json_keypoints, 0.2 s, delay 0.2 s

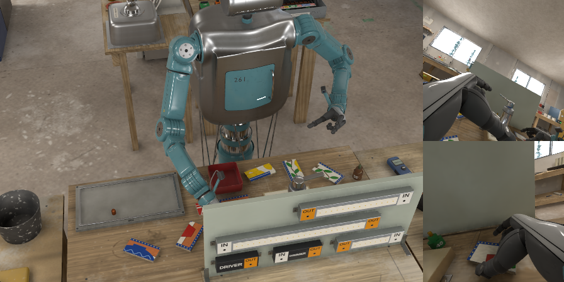R 656 -203 30, 30 76 -57, 93 -37 0, 50, tips 15 2 125, 15 91 125, 6 43 75. L 420 179 179, 39 -91 -12, -86 -31 -39, 72, tips 15 12 123, 15 -105 124, 6 -43 75. Base. Camera 1663 -593 1381, -72 21 -67, 28 96 -1
{"right": {"points": [620.1, -293.8, 99.0, 624.0, -189.7, 30.1, 688.9, -215.4, 30.2], "thumb": [15.5, 2.3, 124.6], "index": [15.3, 91.2, 125.1], "middle": [6.1, 43.3, 74.7]}, "left": {"points": [373.8, 288.3, 194.1, 380.8, 164.3, 161.2, 459.9, 193.0, 197.2], "thumb": [15.2, 12.3, 123.0], "index": [15.1, -105.4, 123.7], "middle": [6.2, -43.1, 74.6]}, "base": [0.0, 0.0, 0.000]}

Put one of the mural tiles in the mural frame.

{"right": {"points": [621.5, -295.4, 80.9, 624.8, -191.3, 11.9, 689.7, -217.0, 11.5], "thumb": [15.4, 2.0, 124.4], "index": [15.4, 91.2, 125.1], "middle": [6.1, 43.3, 74.8]}, "left": {"points": [373.8, 288.2, 194.0, 380.7, 164.2, 161.0, 460.0, 193.0, 197.4], "thumb": [15.1, 11.9, 123.1], "index": [14.9, -105.7, 124.2], "middle": [6.2, -43.6, 74.9]}}
